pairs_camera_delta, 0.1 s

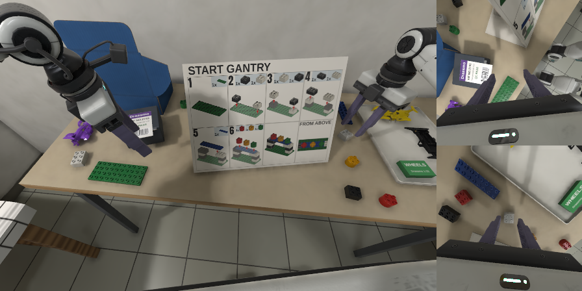R 445 -62 609, 0 63 78, 37 72 -58, 48. L -199 -16 461, 19 50 84, 55 65 -52, 80. Base. Head -6 52. Camera 1292, 0 -62 -78

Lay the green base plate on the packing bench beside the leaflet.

R: position x=+0 y=-1 z=+0 rotation rx=+0.4 ry=+0.2 rz=-0.1 | L: position x=-9 y=+25 z=+6 rotation rx=-0.5 ry=+4.5 rz=+7.3 | base forward=+0 left=+0 turn_left=+0.0
